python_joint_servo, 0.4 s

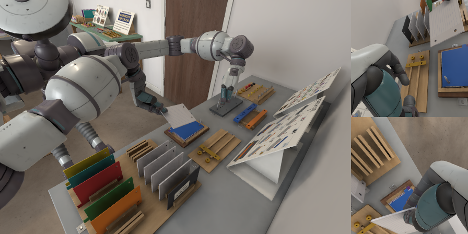R joints 127 14 -75 121 -101 84 94, 570 211 177, 74 42 -52, -61 10 -79, 0, tips 19 47 152, 26 64 155, 9 56 79. L joints 130 75 -81 87 120 -80 -54, 713 488 162, 0 0 -100, -38 93 0, 12, tips 24 -35 133, 26 -81 135, 8 -54 93. Torso joints 275. Base. Camera 948 -196 584, -47 63 -62, 77 64 6
right.servo_j([2.220, 0.246, -1.309, 2.120, -1.770, 1.464, 1.634])
right.gripper.move(0.000)
right.move_thumb(0.019, 0.047, 0.152)
right.move_index(0.026, 0.064, 0.155)
right.move_middle(0.009, 0.056, 0.079)
left.servo_j([2.265, 1.303, -1.412, 1.526, 2.099, -1.403, -0.949])
left.gripper.move(0.012)
left.move_thumb(0.024, -0.035, 0.133)
left.move_index(0.026, -0.081, 0.135)
left.move_middle(0.008, -0.054, 0.093)
torso.move(0.275)
base.move(0.000, 0.000, 0.000)

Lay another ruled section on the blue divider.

right.servo_j([2.247, 0.122, -1.485, 2.162, -2.096, 1.503, 1.708])
right.move_thumb(0.032, 0.068, 0.144)
right.move_index(0.028, 0.047, 0.148)
left.servo_j([2.265, 1.304, -1.412, 1.527, 2.099, -1.402, -0.948])
left.move_middle(0.008, -0.055, 0.092)
